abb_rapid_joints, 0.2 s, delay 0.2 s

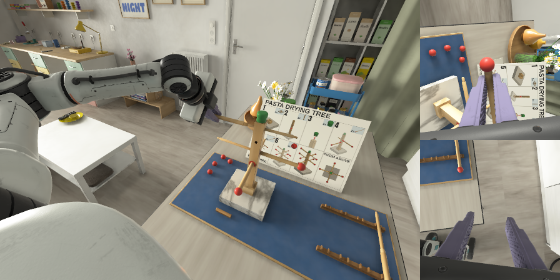R joints 113 70 -88 126 -81 97 -124, 393 -290 343, 24 0 -97, 0 -100 0, 54. L joints 112 83 -105 119 59 -68 -32, 534 437 325, 68 19 -71, 68 20 70, 12. Torso joints 400. Base. Head 45 36. Camera 132 62 625, 57 57 -59, 71 -71 0
T_ROB_R: MoveAbsJ [112.7,70.3,-87.7,126.0,-81.4,96.7,-123.7], vmax, fine, tool0;
T_ROB_R: g_MoveTo 54.0;
T_ROB_L: MoveAbsJ [112.3,83.0,-105.1,118.8,59.3,-67.7,-32.4], vmax, fine, tool0;
T_ROB_L: g_MoveTo 11.8;
Set_torso [400.1];
Set_base [0.0,0.0,0.0];
Set_head [45.1,35.9];

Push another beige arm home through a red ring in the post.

T_ROB_R: MoveAbsJ [112.9,70.2,-87.6,125.8,-81.2,96.9,-123.7], vmax, fine, tool0;
T_ROB_L: MoveAbsJ [117.0,77.9,-110.7,119.6,58.7,-68.8,-26.4], vmax, fine, tool0;
T_ROB_L: g_MoveTo 0.0;
Set_torso [398.5];
Set_base [-0.1,0.0,0.0];
Set_head [45.1,36.0];
